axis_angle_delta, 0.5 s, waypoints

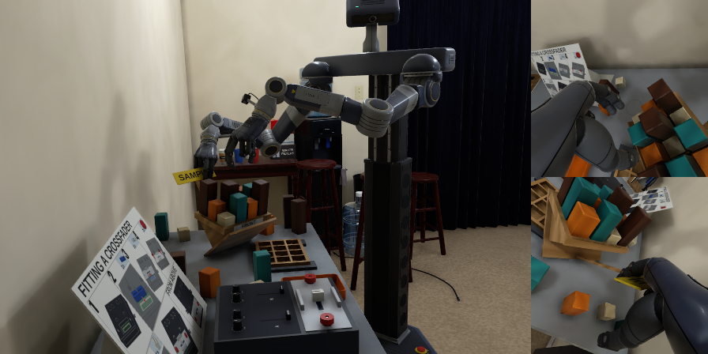R 532 -375 1034, 17 -2 -98, 72 68 12, 81, tips 15 1 125, 24 94 126, 7 98 124, -10 40 66, -21 39 60. L 629 -111 1141, -1 -15 -99, -100 7 0, 62, tips 15 -8 124, 24 -85 125, 6 -85 125, -10 -40 66, -22 -39 59. Base. Camera 1568 816 1378, -73 -65 -21, -66 75 -4

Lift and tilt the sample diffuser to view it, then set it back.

right position: 0.1 -0.4 -0.3; rotation: -0.85 0.36 -0.39 2.5; gripper: 6.5; thumb: 0.0 0.0 0.0; index: 0.0 -0.4 0.0; middle: -0.6 -3.5 -0.4; ring: -0.1 0.5 0.6; little: 0.0 0.0 0.0
left position: 1.6 -3.8 -3.5; rotation: -0.43 -0.88 0.17 0.4; gripper: 6.2; thumb: 0.0 0.0 0.0; index: 0.0 0.0 0.0; middle: 0.0 0.0 0.0; ring: 0.0 0.0 0.0; little: 0.0 0.0 0.0
base: 0.0 0.0 0.0
